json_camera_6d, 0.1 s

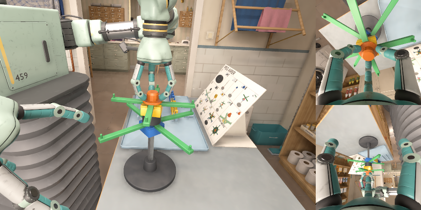R -167 87 273, 26 54 80, -51 -63 59, 142, tips 0 -82 147, 71 41 146, -71 41 146. L -15 -32 494, -5 90 44, -11 -44 89, 40, tips 0 28 146, 24 -14 147, -24 -14 147. Base. Camera 471, 5 -90 -43
{"right": {"position": [-0.167, 0.087, 0.273], "rotation": [-0.816, 0.568, -0.111, -0.515, -0.626, 0.586], "gripper": 0.142, "thumb": [0.000, -0.082, 0.147], "index": [0.071, 0.041, 0.146], "middle": [-0.071, 0.041, 0.146]}, "left": {"position": [-0.015, -0.032, 0.494], "rotation": [-0.992, 0.005, -0.123, -0.113, -0.439, 0.892], "gripper": 0.040, "thumb": [0.000, 0.028, 0.146], "index": [0.024, -0.014, 0.147], "middle": [-0.024, -0.014, 0.147]}, "base": [0.000, 0.000, 0.000]}

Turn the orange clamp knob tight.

{"right": {"position": [-0.167, 0.087, 0.273], "rotation": [-0.816, 0.567, -0.111, -0.515, -0.625, 0.586], "gripper": 0.142, "thumb": [0.000, -0.083, 0.147], "index": [0.071, 0.041, 0.146], "middle": [-0.071, 0.041, 0.146]}, "left": {"position": [-0.015, -0.033, 0.494], "rotation": [-0.988, 0.016, -0.154, -0.145, -0.435, 0.889], "gripper": 0.040, "thumb": [0.000, 0.029, 0.146], "index": [0.024, -0.014, 0.147], "middle": [-0.024, -0.014, 0.147]}, "base": [0.000, 0.000, 0.000]}
